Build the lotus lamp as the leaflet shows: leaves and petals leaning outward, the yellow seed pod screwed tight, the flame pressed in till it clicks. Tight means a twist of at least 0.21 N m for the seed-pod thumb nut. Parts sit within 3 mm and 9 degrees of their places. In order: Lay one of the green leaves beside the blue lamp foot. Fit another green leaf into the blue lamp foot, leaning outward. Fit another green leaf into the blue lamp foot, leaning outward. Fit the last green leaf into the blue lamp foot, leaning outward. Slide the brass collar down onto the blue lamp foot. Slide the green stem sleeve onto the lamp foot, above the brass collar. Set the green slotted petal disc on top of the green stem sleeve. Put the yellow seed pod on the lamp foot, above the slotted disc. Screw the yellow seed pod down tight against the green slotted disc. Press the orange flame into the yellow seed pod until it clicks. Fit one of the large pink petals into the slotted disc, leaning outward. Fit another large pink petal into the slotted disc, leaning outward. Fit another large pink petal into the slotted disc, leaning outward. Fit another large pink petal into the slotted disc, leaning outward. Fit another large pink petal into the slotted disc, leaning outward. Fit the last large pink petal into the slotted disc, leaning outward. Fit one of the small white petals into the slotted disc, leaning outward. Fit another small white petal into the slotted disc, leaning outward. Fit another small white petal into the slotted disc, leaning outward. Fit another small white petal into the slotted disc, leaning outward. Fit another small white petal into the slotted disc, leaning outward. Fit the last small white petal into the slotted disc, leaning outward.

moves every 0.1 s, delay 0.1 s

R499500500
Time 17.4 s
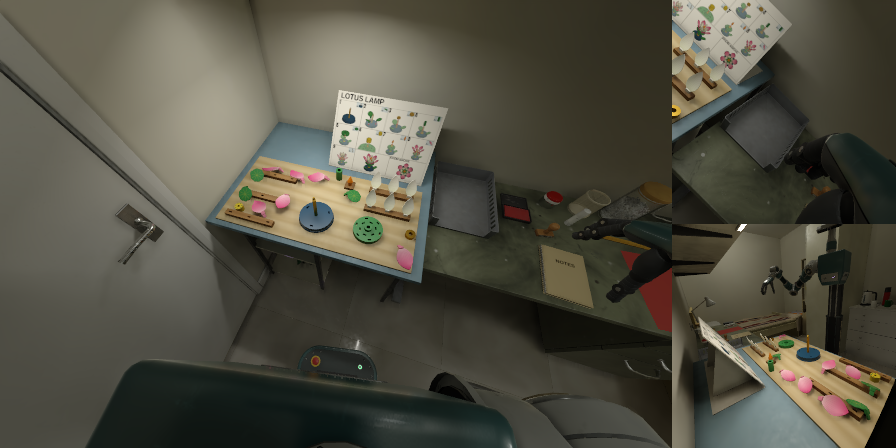C558 R617597290500600500510500599096t515488623i521606624m504606625r487607622l472604602e607595200 E507558

B501503499
B503510497
B507520494
B510531490
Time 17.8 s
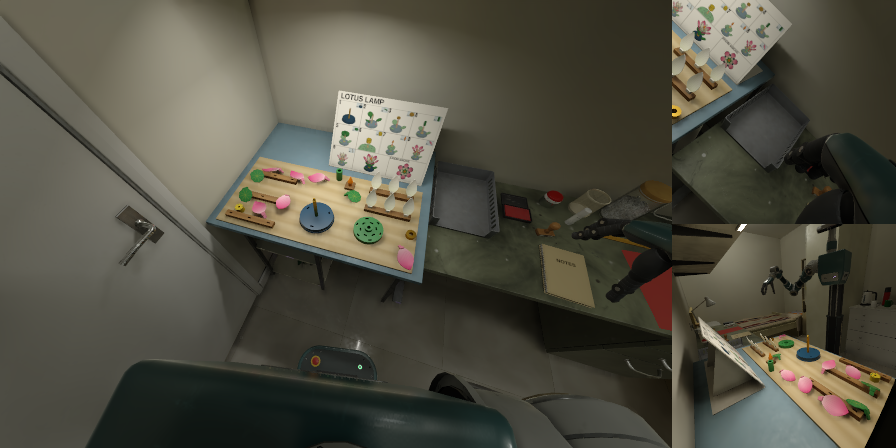C558 R617597290499600500510500599096t515488623i521606624m504606625r487607622l472604602e606595200 E507558

B513540487
B516548485
R498499500 B518554483
B520559482
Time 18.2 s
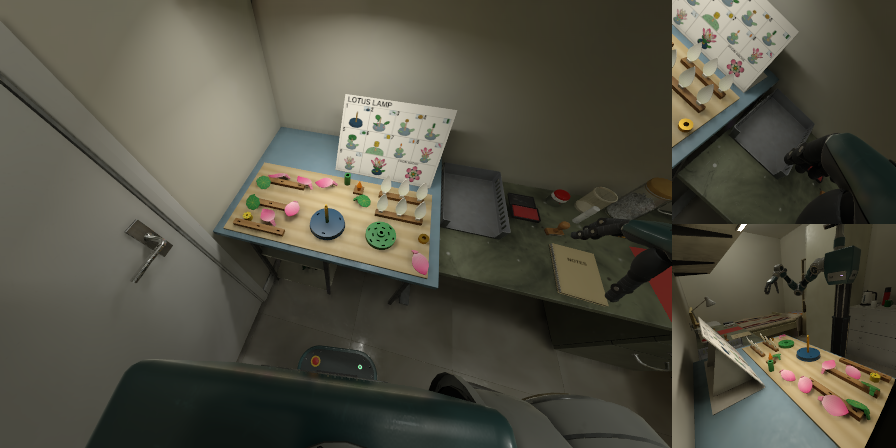C558 R616597290500600500510500599096t515488623i521606624m504606625r487607622l472604602e609595200 E507558

B521562481
B522564480
B522565479
B522563480
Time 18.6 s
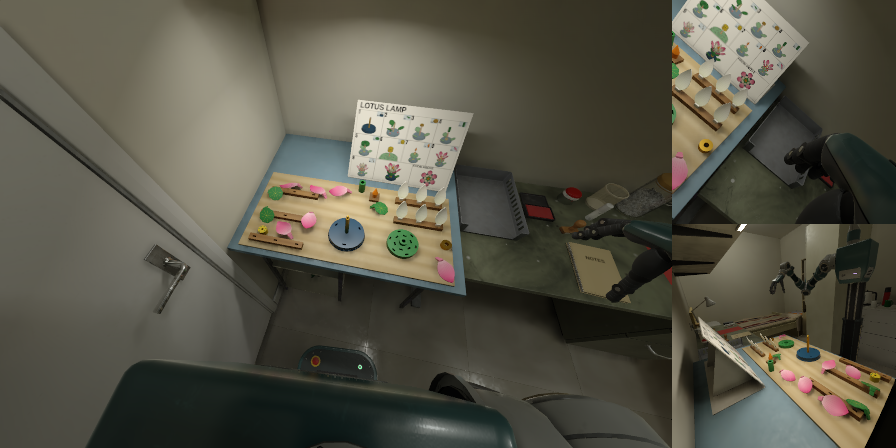C558 R617597290500600500510500599096t515488623i521606624m504606625r487607622l472604602e610595199 E507558

B520560481
B518555483
B516549484
B514541487
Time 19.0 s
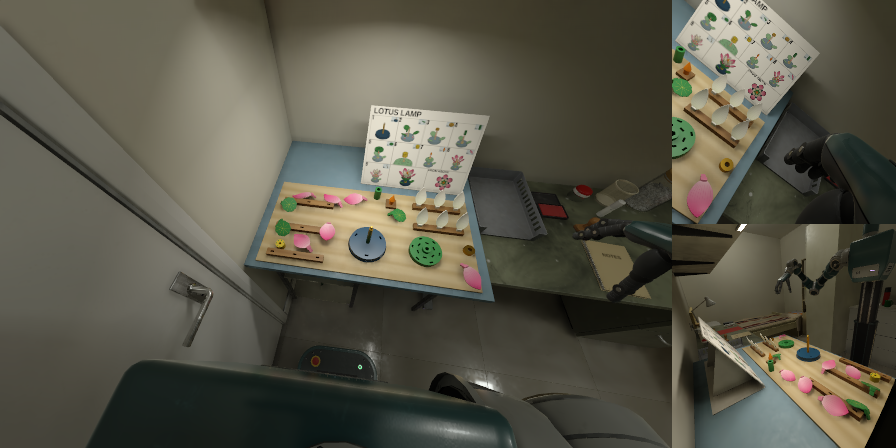C558 R617597290500600500510500599096t515488623i521606624m504606625r487607622l472604602e610595199 E507558

B511533489
B508524492
B504514496
hold
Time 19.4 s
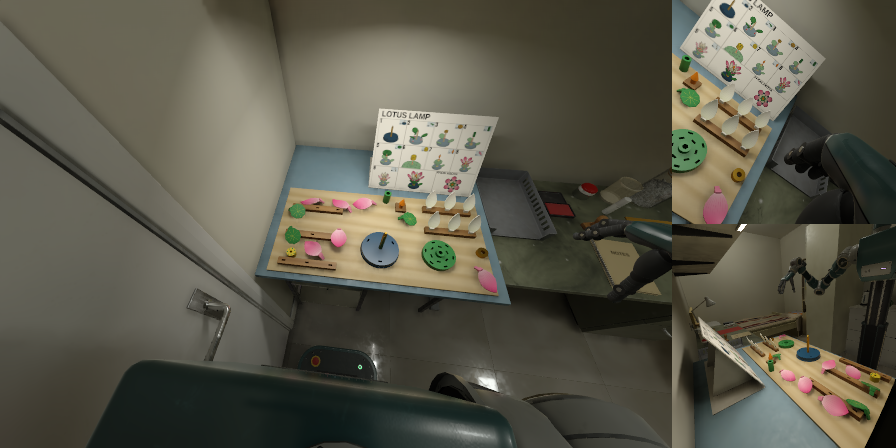C558 R618597290500600500510500599096t515488623i521606624m504606625r487607622l472604602e608595199 E507558

hold
hold
hold
hold
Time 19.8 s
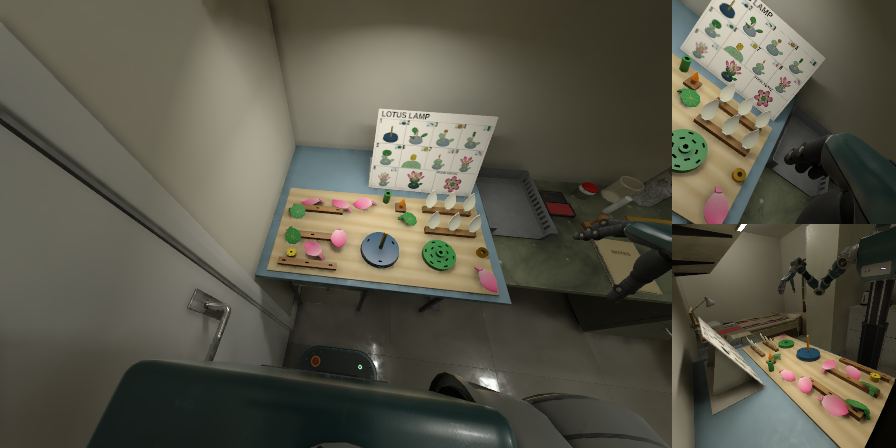C558 R617597290499600500510500599096t515488623i521606624m504606625r487607622l472604602e606595200 E507558

hold
hold
hold
hold
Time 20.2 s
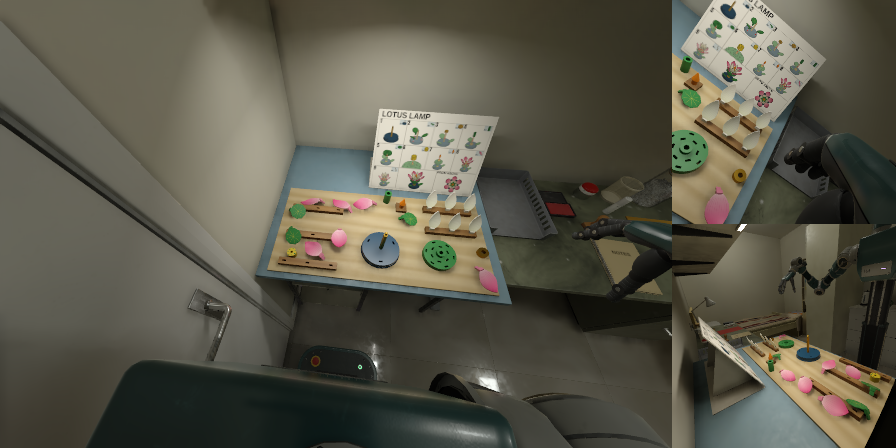C558 R617597290500600500510500599096t515488623i521606624m504606625r487607622l472604602e607595200 E507558

R499503500e500504500
R498511500e500512500
R498519500e499520499
R499523500e498523499
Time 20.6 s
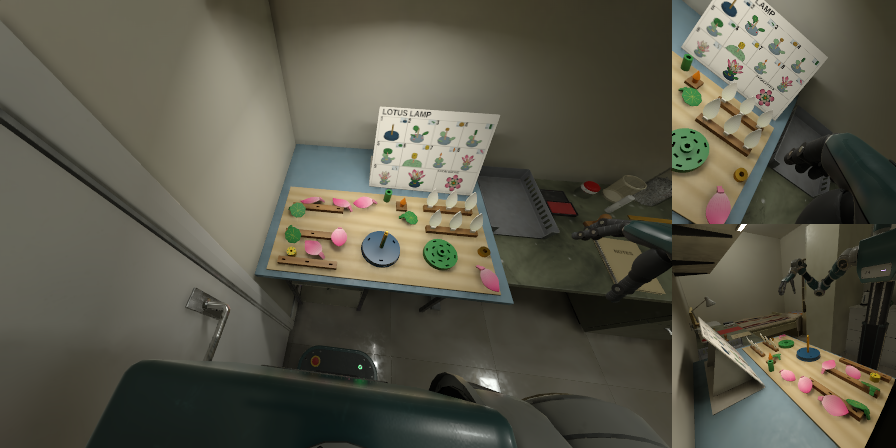C558 R617597290500600500510500599096t515488623i521606624m504606625r487607622l472604602e607594200 E507558

R499522500e498522499
R499518499e500519500
R498509499e502513501
hold
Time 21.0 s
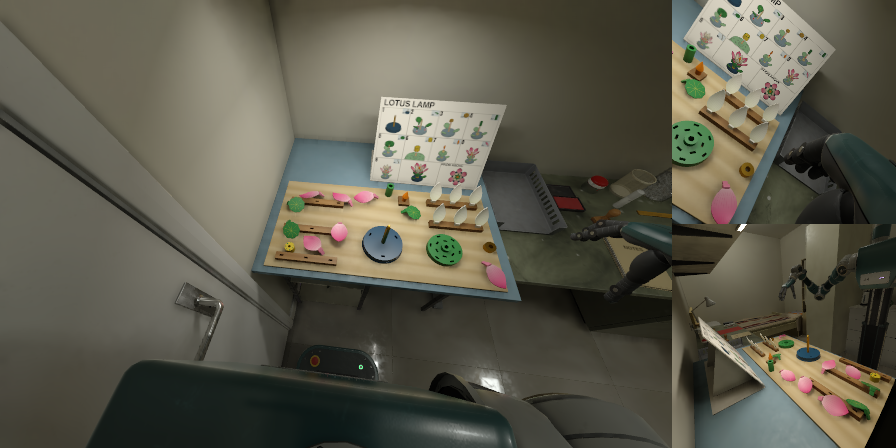C558 R617597290500600500510500599096t515488623i521606624m504606625r487607622l472604602e606595200 E507558

hold
R499500500
hold
hold
Rm500497500
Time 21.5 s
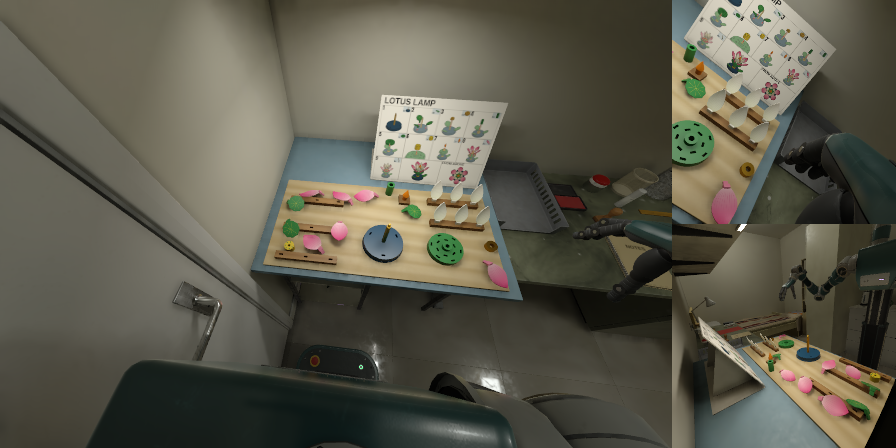C558 R617596290500600500510500599096t515488623i521606624m504606625r487607622l472604602e607595200 E507558

Ri498500500m500480498r500487501l500497502
Ri496500500m501453483r500460494l502476507
Ri495500500m502445459r502440468l506444494
Rm502463455r503451451l507440465
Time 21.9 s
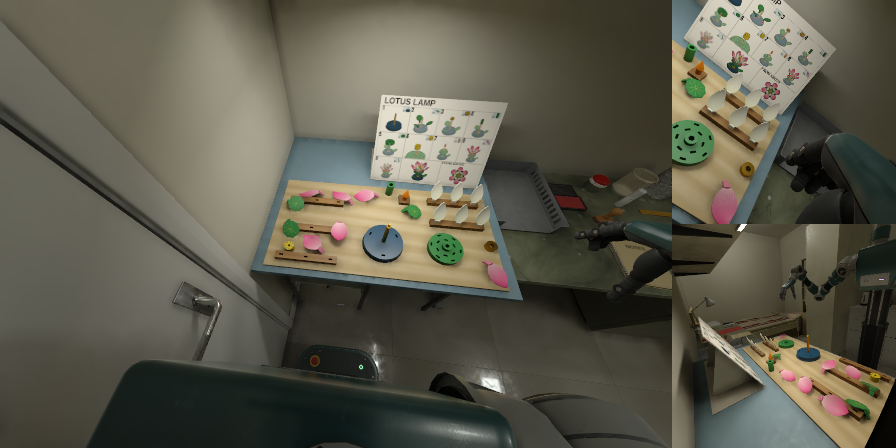C558 R617596290500600500510500599084t515488623i518605624m505568615r487576619l473587609e607595200 E507558

Ri498500500m501486469r503478455l504464454
Rl501493468
Rl500501487
Rt500501500i500499500m500500499r500500497l501501495
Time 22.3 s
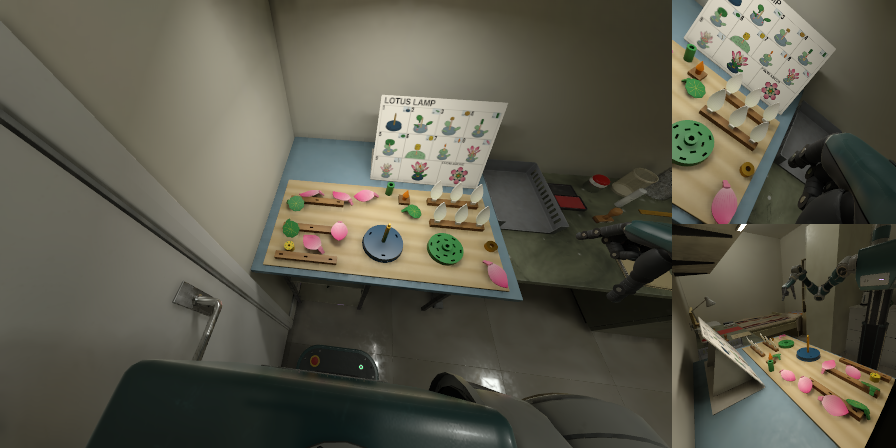C558 R617596290500600500510500599072t515488623i515605624m506543575r490540568l478539563e607595200 E507558

R495501502t500506502i500493502
R491502504501500500500t500511501i500488501
R481506508502500501500t500515501i500485501
R471510514503500502500i500489500
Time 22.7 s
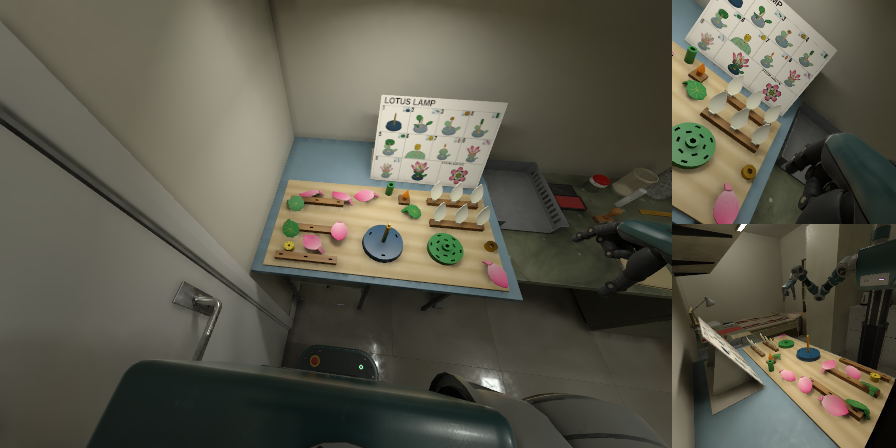C558 R615597291499600501510499599057t515497625i515595626m506544575r490540566l479539560e607595200 E507558

R460514519504500503500t500510500i500489500
R453517524504500504500t500511500i500488500
R448520526505500504500t500512500i500489500
R446520527506500504500t500510500i500488500
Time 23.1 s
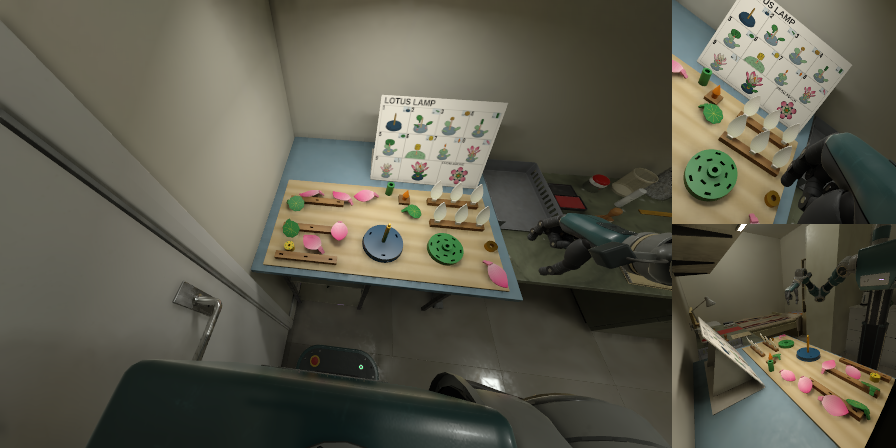C558 R597604300495600506510495599035t515511625i515579626m506544575r490540566l479539560e606598202 E507558

R445520527506500505500t500509500i500495500
R445520527506500505500t500508500i500495500
R445520527506500504500t500505499i500491498m500500499r500500499l500500499
R445520528506500504500t500500499i499499500r499500500
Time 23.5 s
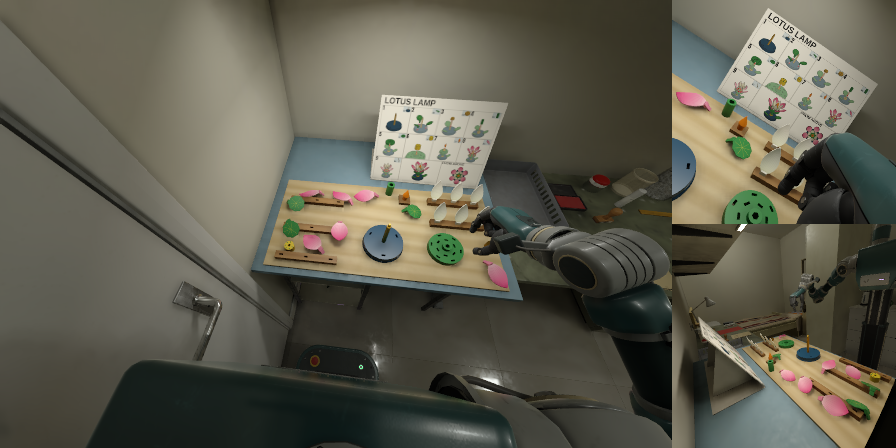C558 R574613311488598514511487599020t515522625i516571626m506543575r490540566l479539560e608600209 E507558

R445520528506501505500t500503499i500497499e481533535
R444521528506501505500t501516496i502486496m500500498r500500498l500500498e468542534
R444521527506500505500t500501500i500501500m500500501r500500501l500500501e460542530
R444520526506500504500r500500501l500500501e456539527
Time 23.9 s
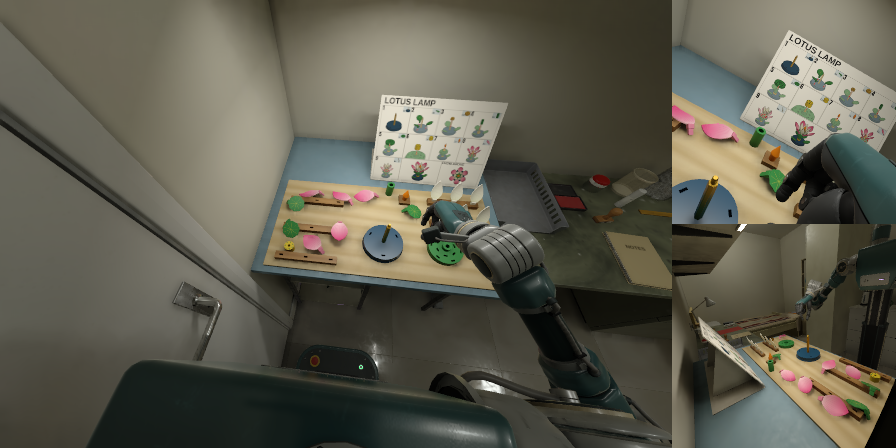C558 R550622323482596522513480597005t516531622i517560623m506543573r490540565l479539558e600613224 E507558

R445520526505500504500t499492502e454534523
R445520526505500504500e453529520
R446521526506500505500
R446521526506500505500
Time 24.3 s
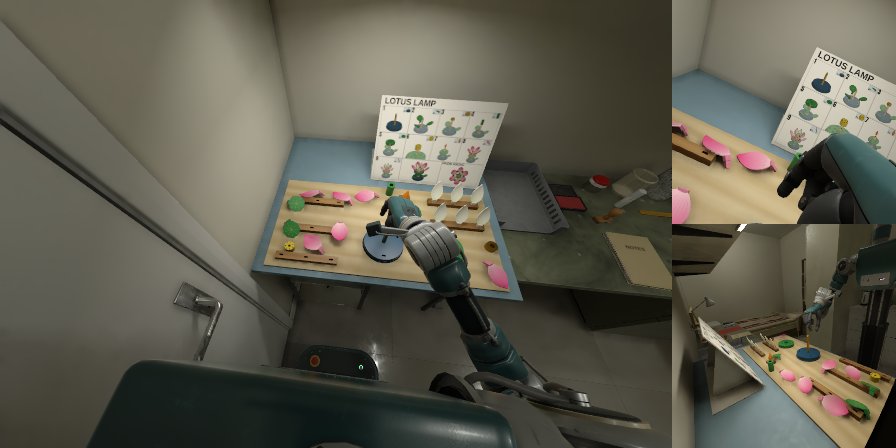C558 R527630335476593529514474596017t515524624i515569625m506543575r490540566l478539560e581628235 E507558

R446520526506500504500
R445520527506500504500
R445521527505501504500e468505521
R446521526505501504500e486497532
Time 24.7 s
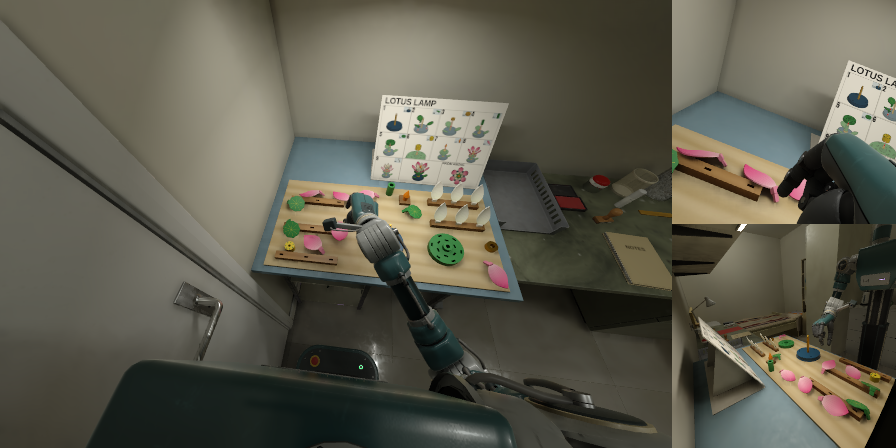C558 R504639347470588536516468593017t515524624i515569625m506543575r490540566l478539560e560635241 E507558

R448521527506500504500e487495534
R449522527506500505500e472498525
R449521525505500505500e459500517
R451520522505501504500e456499513
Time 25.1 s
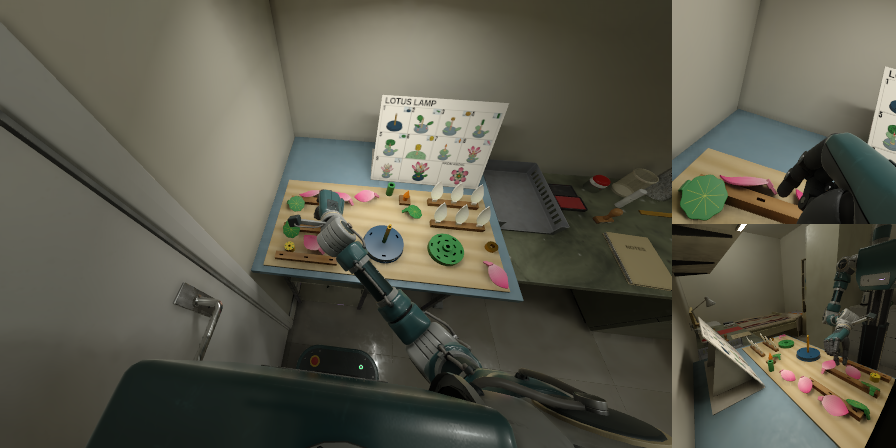C558 R481647359464583543519462590017t515524624i515569625m506543575r490540566l478539560e551634254 E507558

R461519519504501503500e468496515
R473519514503500502500e485493518
R486516508502500502500e497493515
R495511503e501496510
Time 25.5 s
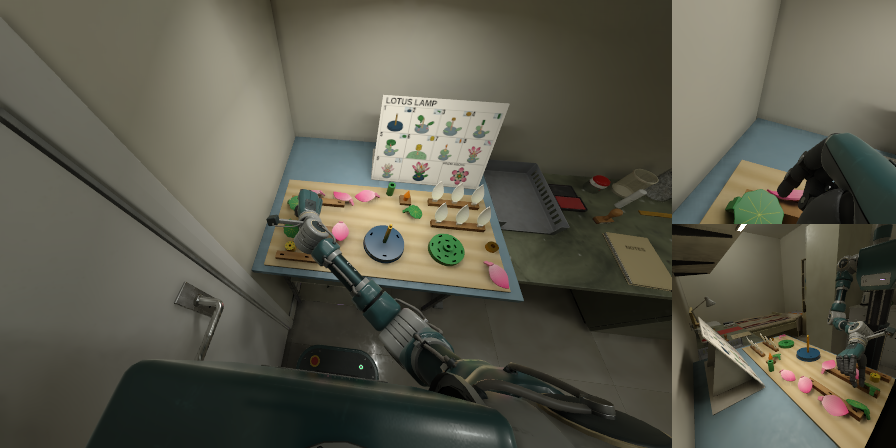C558 R466655366461579547520457588017t515524624i515569625m506543575r490540566l478539560e538632261 E507558

R499506500e502498505
hold
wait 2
R500500500
R498500501
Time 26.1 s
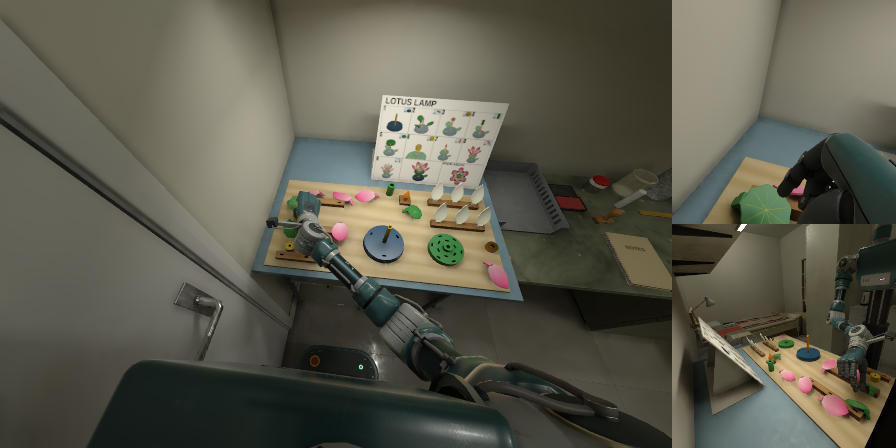C558 R465657367461579547521457588017t515524624i515569625m506543575r490540566l478539560e538631263 E507558

R494501504e499496511
R488503508e499491519
R483506514501500500500e495487526
R481508516501499501500e491485527
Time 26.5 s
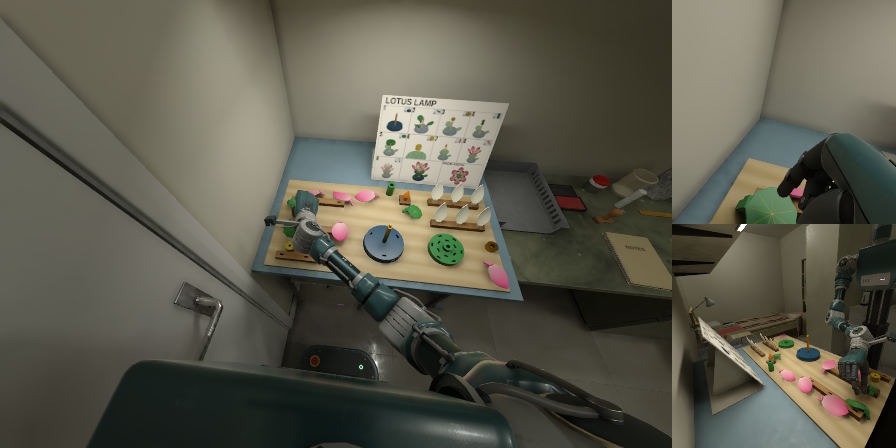C558 R462658369461579547521457588017t515524624i515569625m506543575r490540566l478539560e537629267 E507558

R485510513e492486523
R490510508e493488517
R495507504e496491512
R498504502e498494508
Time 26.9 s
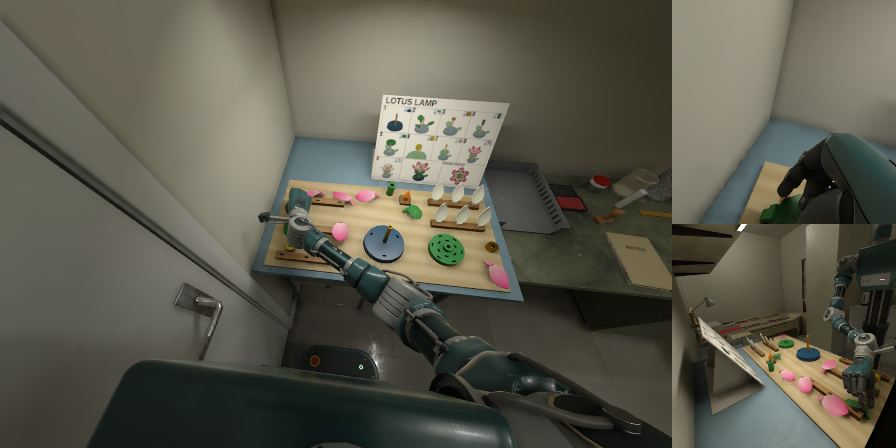C558 R456662374459578548520457588017t515524624i515569625m506543575r490540566l478539560e534624276 E507558

Re499497504
hold
hold
hold
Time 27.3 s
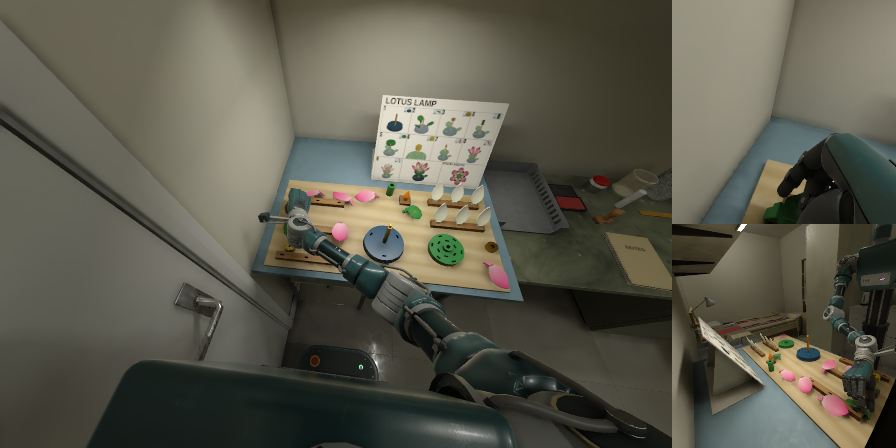C558 R456663375459578547520457588017t515524624i515569625m506543575r490540566l478539560e534622278 E507558

hold
hold
R500499498
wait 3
Rt500504500i499498500
R499500499t500505500i499496500e500498504
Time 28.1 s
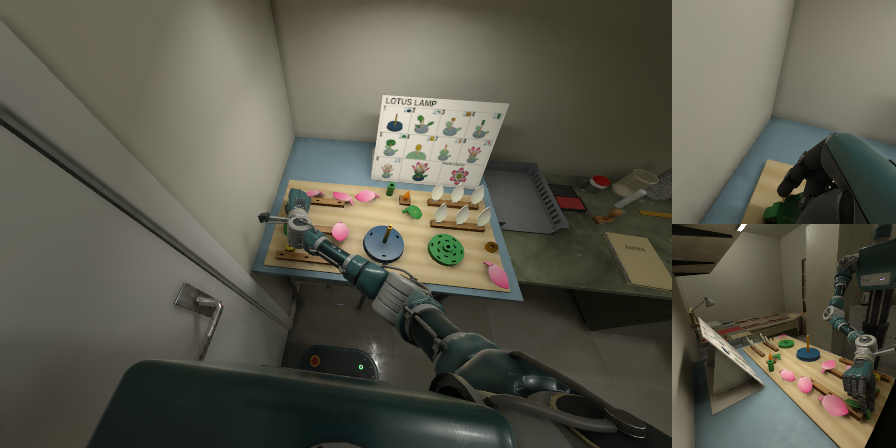C558 R456663375459578547520457588017t515524624i515569625m506543575r490540566l478539560e534623278 E507558

R499500500i500496500e501497505
Rt500504500i500496500e501498504
Rt500504500i500496500
Ri500496500
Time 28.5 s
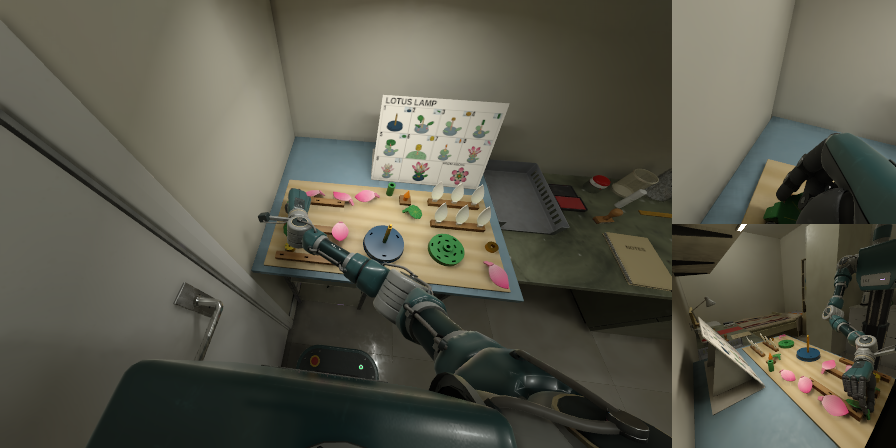C558 R455663375459578547520457588010t515529624i515565625m506543574r490540566l478539560e534622279 E507558

Rt500504500i501495500
Rt500504500i501495500
Rt500504500i500499500
Rt500501499i500497499
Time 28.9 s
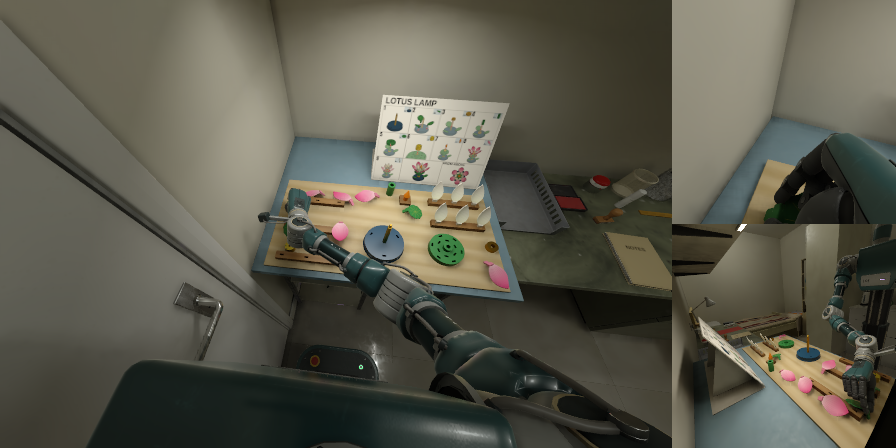C558 R455663375459578547520457588005t515533625i516561626m506543575r490540566l478539560e534622279 E507558

Rt500506498i501492498m500500498r500500499l501500499
Rt501510497i502488496m500500497r500500497l501500497
Rt501513496i502487495m500500497
Ri502487496m500500497r500500497l501500497
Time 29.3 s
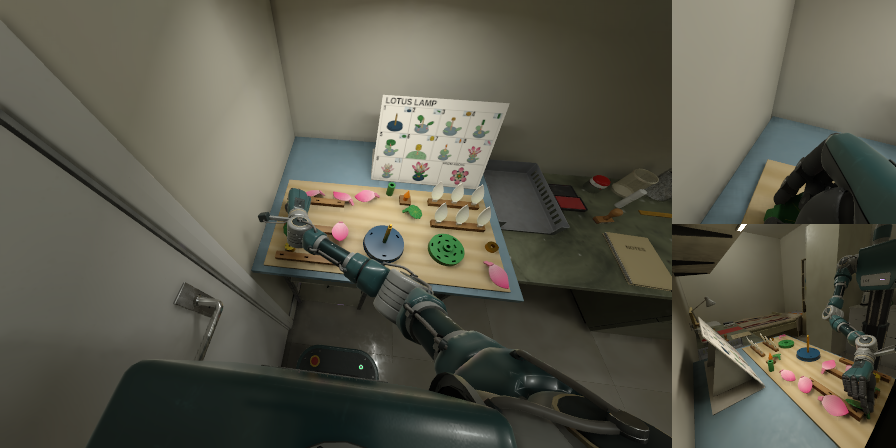C558 R456663375459578547520457588003t515533624i516559625m506544572r490540564l479539558e534622279 E507558

Rt500510497i501491497m500500497r500500497l501500497
Rt500506499i500495499m500500497
Rm500500497r500500497l500500498
Rm500500497r500501498l500501498
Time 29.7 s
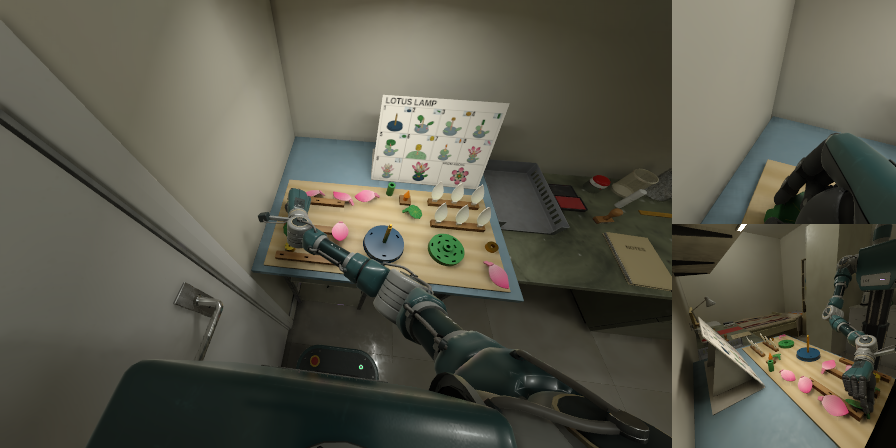C558 R455663375459578547520457588004t515533624i516560626m506544569r490540561l479539555e534622279 E507558

Ri501494498m500500497l500501499
R500499499r500502499l500501499
R500494499e503497504
R500485499e509494509
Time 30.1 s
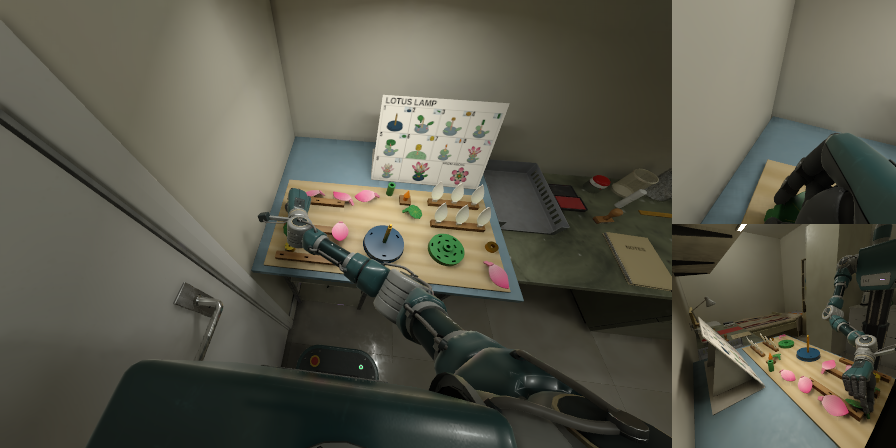C558 R456663375459578547520457588004t515533625i516560625m506544566r490541559l479540553e535622279 E507558

R503471498e516492512
R506459496500500499500e521492511
R511448494499499498500t501507498i501494498e525489512
R514442493497497496500t501509497i501492498r500501499e527484516
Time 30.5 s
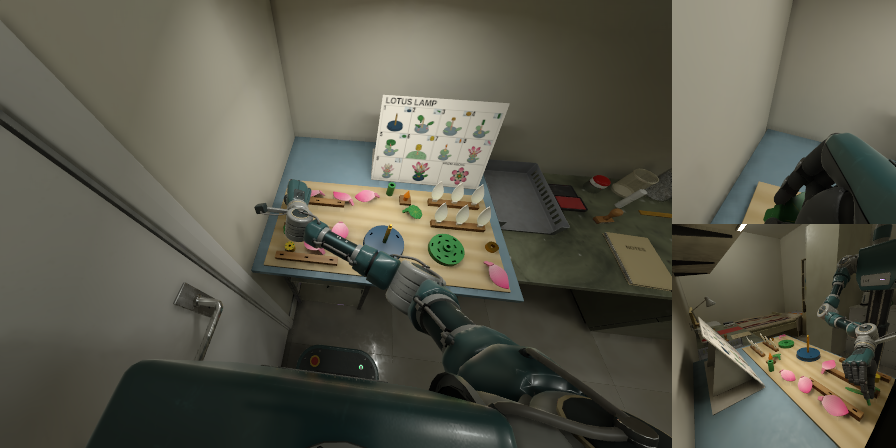C558 R457649374460578547520457588004t515533625i516560625m506544566r490542559l479540553e541619283 E507558

R517439492495496494500t501510497i501491497m500501499l500501499e528478521
R521442491494494492500t501511497i501489497m500501498r499501498e528475522
R528452489493493490500t501511496i502488496m500501498l500501499e532474518
R537466485493493489500t501512496i502487496e536479508
